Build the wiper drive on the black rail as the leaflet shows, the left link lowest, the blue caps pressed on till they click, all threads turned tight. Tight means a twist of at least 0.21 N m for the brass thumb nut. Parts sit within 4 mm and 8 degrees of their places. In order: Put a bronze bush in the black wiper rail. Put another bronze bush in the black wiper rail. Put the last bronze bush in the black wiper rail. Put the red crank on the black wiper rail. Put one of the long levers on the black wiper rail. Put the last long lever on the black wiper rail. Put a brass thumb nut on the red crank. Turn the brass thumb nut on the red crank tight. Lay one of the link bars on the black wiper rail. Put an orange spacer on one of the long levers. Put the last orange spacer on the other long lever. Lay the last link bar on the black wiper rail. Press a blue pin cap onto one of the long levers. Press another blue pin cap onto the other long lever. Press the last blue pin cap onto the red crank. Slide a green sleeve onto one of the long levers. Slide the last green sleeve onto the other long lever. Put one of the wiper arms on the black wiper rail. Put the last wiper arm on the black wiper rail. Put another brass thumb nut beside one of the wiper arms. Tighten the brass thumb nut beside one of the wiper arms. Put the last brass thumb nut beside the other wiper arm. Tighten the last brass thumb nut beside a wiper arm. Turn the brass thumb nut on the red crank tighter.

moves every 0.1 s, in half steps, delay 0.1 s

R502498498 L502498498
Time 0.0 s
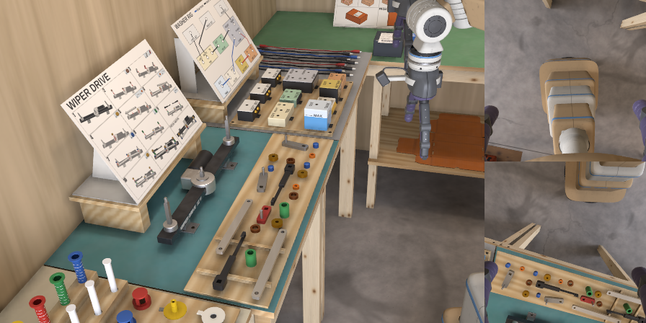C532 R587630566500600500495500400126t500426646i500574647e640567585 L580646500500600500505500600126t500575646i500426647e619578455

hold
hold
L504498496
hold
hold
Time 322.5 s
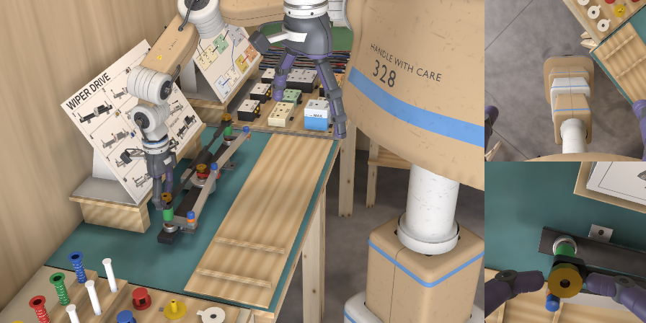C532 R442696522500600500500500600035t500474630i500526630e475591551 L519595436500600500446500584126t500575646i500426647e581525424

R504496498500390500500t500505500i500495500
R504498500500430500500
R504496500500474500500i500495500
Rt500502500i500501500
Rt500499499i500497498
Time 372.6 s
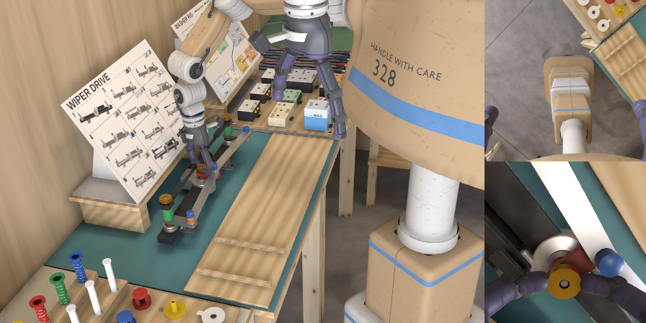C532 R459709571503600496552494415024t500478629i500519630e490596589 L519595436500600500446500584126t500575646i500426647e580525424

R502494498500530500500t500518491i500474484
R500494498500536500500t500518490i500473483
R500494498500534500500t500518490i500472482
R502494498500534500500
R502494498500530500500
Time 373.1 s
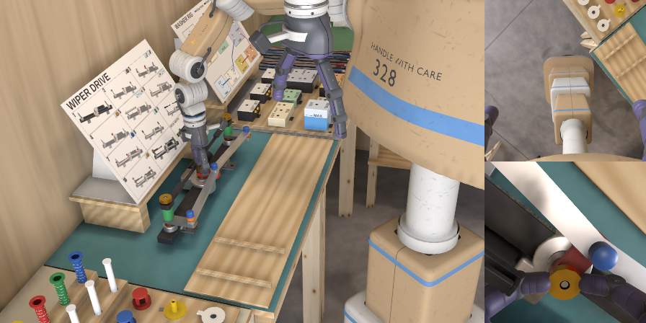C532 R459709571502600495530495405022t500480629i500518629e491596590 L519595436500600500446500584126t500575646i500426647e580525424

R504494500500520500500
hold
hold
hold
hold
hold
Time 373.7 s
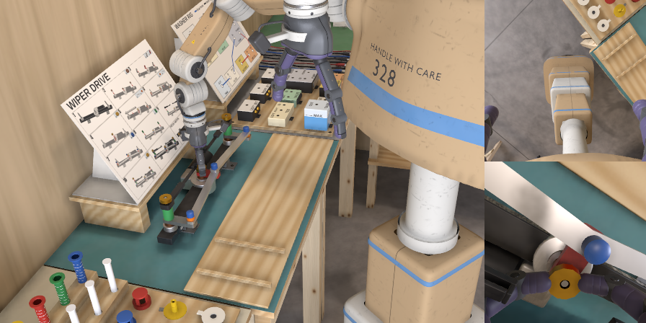C532 R459708571501600495516495401021t500481629i500518630e491596590 L519595436500600500446500584126t500575646i500426647e580525424

R504492500
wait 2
Rt500514492i500478487
Rt500505498i500491497
Rt500499500i500501500
Rt500497500i500502500
Rt500495500i500504499
hold
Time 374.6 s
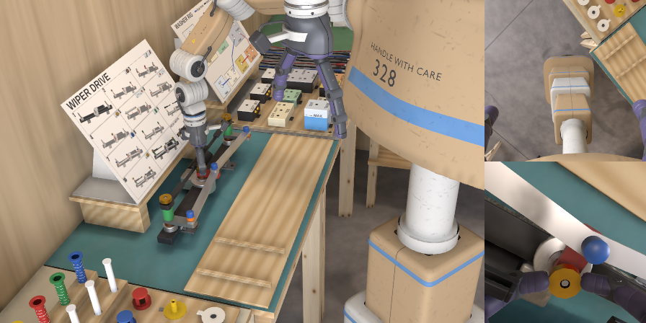C532 R459708571501600495516495401027t500478630i500521631e492596590 L519595436500600500446500584126t500575646i500426647e581525424

Rt500498499
Ri500502500
Rt500501500
R504494498500492502500t500500501
R504490500500484502500
R502482500500476500500
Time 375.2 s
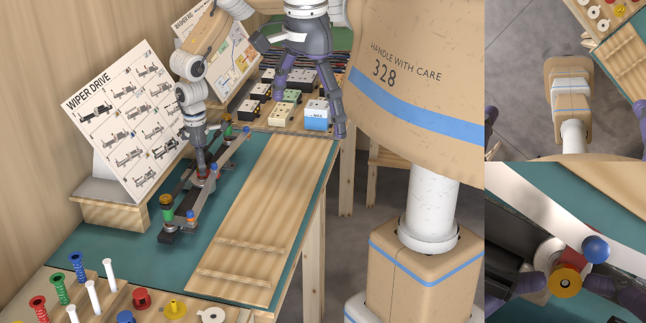C532 R459708571501600495518495402032t500476630i500524630e492596591 L519595436500600500446500584126t500575646i500426647e580525424

R502474500500474500500
R504456498500476500500
R504440498500482500500
R506428500500490500500
R514426499
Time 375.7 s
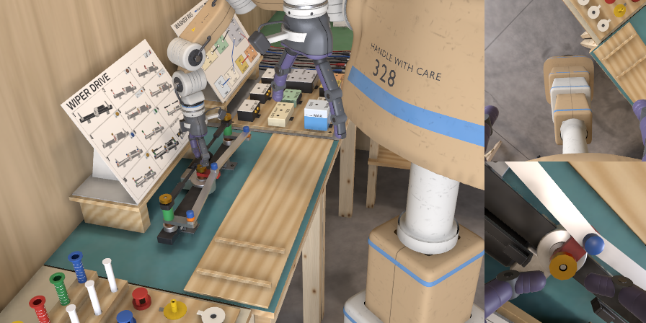C532 R459699571501600495538495408033t500475630i500524630e494592594 L519595436500600500446500584126t500575646i500426647e580525424

R540442492502502498500
R569458485504506498500
R591468480504508500500
R605470478502508500500
R609472479502510500500
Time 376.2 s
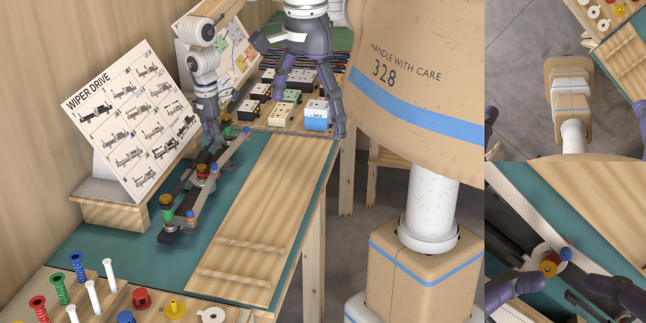C532 R472686569501600497536497407033t500475630i500524630e504588603 L519595436500600500446500584126t500575646i500426647e580525424

R607472479504510500500e539500524
R595474480502508498500e527504515
R579478483502506498500e518506509
R557484488502504498500e508502506
R534490491e502500502
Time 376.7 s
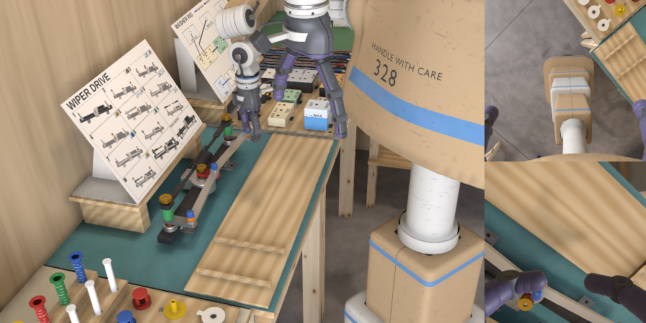C532 R497679564500600500529500404033t500475630i500524630e513587608 L519595436500600500446500584126t500575646i500426647e580525424

R518494497500502498500
R508496498
hold
hold
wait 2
R502498498
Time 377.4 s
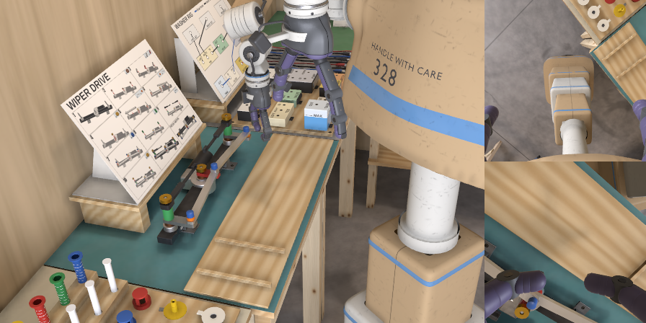C532 R501678563500600500528500404033t500475630i500524630e513587609 L519595436500600500446500584126t500575646i500426647e580525424

R502500498
hold
hold
hold
hold
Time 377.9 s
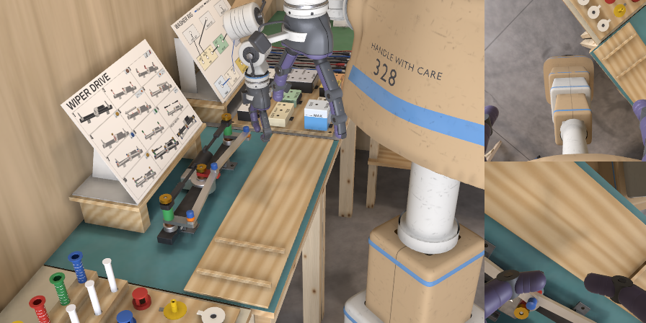C532 R501679563500600500528500404033t500475630i500524630e513588608 L519595436500600500446500584126t500575646i500426647e580525424

hold
hold
hold
hold
hold
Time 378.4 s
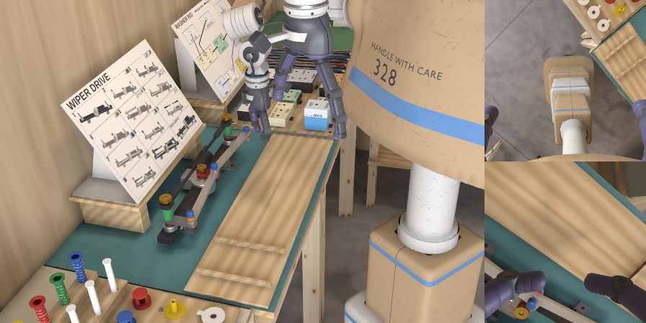C532 R501679562500600500528500404033t500475630i500524630e513588609 L519595436500600500446500584126t500575646i500426647e580525424

done
